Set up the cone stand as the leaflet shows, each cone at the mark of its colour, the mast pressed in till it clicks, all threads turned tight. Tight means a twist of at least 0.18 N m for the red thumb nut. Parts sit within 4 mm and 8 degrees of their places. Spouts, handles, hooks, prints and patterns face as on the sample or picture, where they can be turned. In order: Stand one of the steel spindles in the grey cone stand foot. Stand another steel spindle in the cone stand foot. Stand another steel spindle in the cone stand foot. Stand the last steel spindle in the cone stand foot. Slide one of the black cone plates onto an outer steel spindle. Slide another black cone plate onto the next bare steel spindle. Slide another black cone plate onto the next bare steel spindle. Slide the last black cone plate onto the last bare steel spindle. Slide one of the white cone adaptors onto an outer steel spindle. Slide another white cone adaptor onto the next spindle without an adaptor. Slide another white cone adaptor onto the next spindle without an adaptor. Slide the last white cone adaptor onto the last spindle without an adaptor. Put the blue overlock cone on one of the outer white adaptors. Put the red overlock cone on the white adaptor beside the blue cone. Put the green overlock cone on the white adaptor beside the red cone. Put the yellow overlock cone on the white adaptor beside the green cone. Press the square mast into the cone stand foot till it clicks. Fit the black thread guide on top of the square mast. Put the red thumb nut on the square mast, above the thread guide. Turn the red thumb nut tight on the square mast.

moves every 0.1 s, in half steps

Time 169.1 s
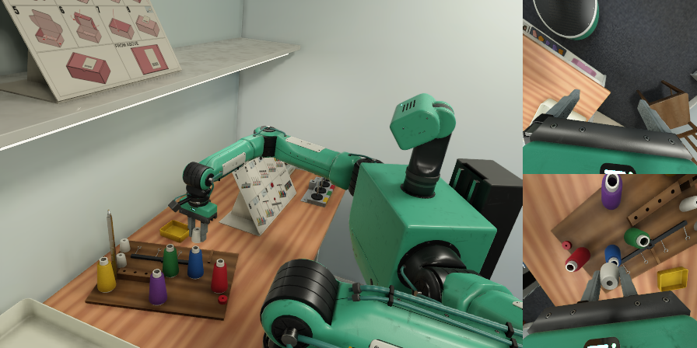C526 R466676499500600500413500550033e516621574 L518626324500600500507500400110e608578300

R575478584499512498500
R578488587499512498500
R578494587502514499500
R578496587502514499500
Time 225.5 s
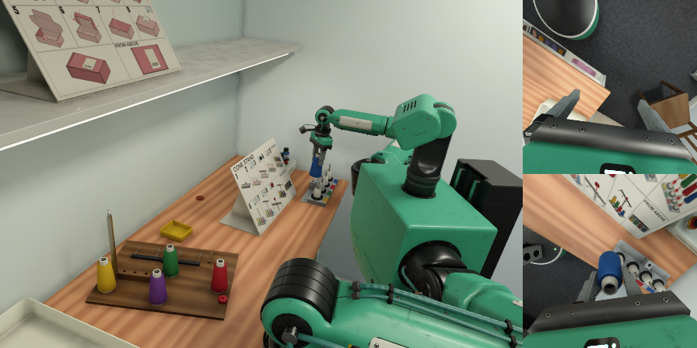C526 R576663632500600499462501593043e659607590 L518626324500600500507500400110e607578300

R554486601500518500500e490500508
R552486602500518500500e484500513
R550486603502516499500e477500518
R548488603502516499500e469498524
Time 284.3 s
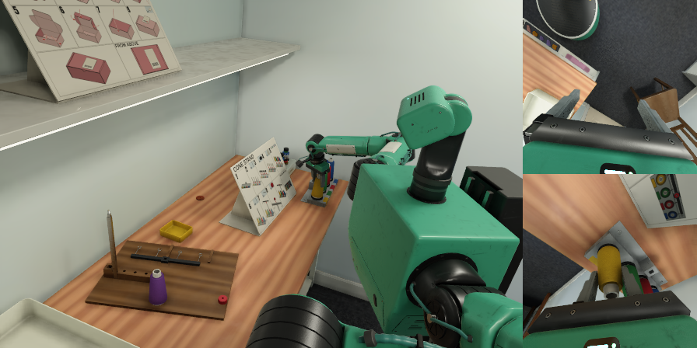C526 R584695642522596515443500582043e640618575 L512615299500600500508500400110e602568277

hold
hold
R502498499500500500511
hold
hold
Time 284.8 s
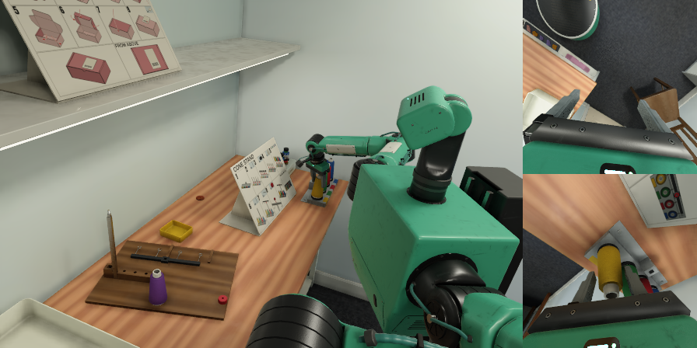C526 R584695642522596515443500582054e640618575 L512615299500600500508500400110e602568277

hold
R502490499
R502476499
R502450499
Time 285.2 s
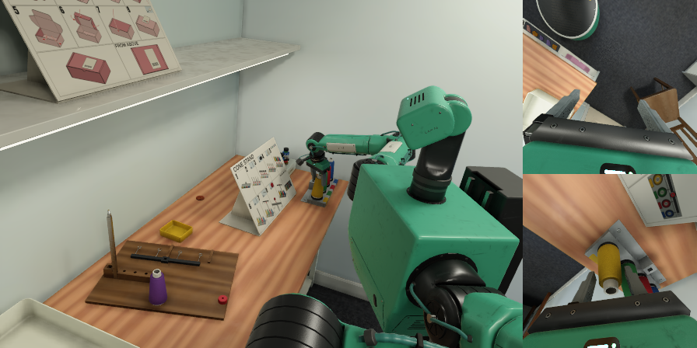C526 R584692642522596515443500582054e640617575 L512615299500600500508500400110e602568277

R502422499e510480494
R498402490e514478492
R491396478e513474491 Le500498500
R482410453500496500500e515476490 Le501500502
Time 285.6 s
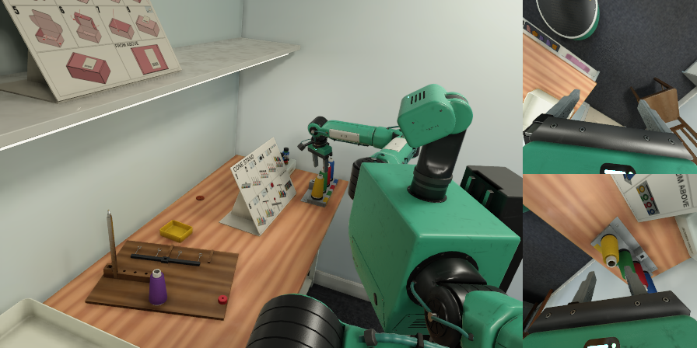C526 R583672639522596515442500582054e643612573 L512616299500600500508500400110e602567276

R469436426499492503500e520486486
R454460408497488503497e513494491
R442478405497488503500e503498497 Le499506498
R431486409495486504500e487502509
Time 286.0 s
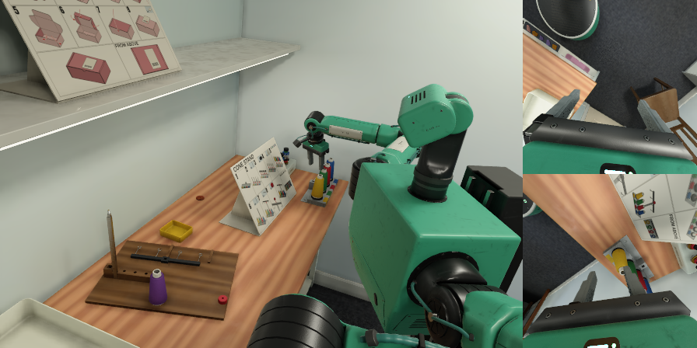C526 R572664621519597516436500577051e646610571 L513616299500600500508500400110e602567276

R424488414494486502500e474504516
R417488418497486503500e466502524
R416490421497488503500e454506526
R413484424495488504497e448484531
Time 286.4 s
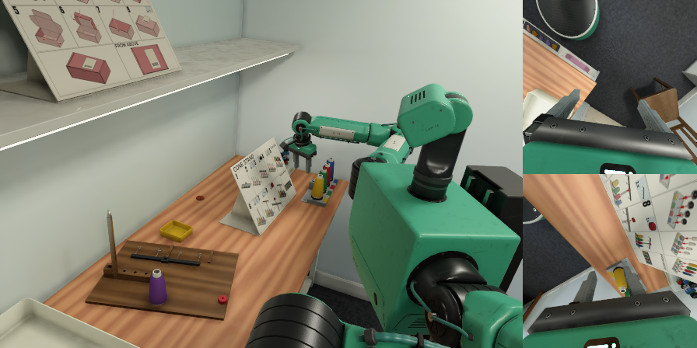C526 R555662604515598516428500570051e639610576 L512616299500600500508500400110e602567276

R415488425494486502500e439478532
R412484427497486503500
R412490429497486503500
R409486430495486504500
